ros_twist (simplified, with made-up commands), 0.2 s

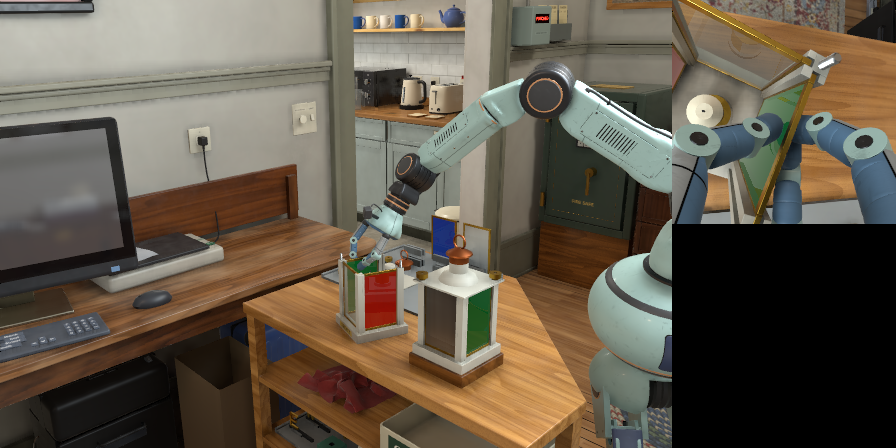R -172 -692 146, 21 -53 -82, -92 -38 1, 1, tips 0 -9 146, 7 6 146, -5 6 146. Base. Camera 1260 -651 693, -95 -6 -30, -6 100 -3

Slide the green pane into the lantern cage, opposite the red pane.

twist: {linear: {x: -0.001, y: -0.004, z: -0.001}, angular: {x: 0.00, y: 0.00, z: 0.00}}
gripper: {position: 0.008}
thumb: {thumb_x: 0.000, thumb_y: -0.027, thumb_z: 0.003}
index: {index_x: 0.016, index_y: 0.014, index_z: 0.004}
middle: {middle_x: -0.019, middle_y: 0.015, middle_z: 0.003}
cmd_vel: {linear: {x: 0.000, y: 0.000}, angular: {z: 0.00}}
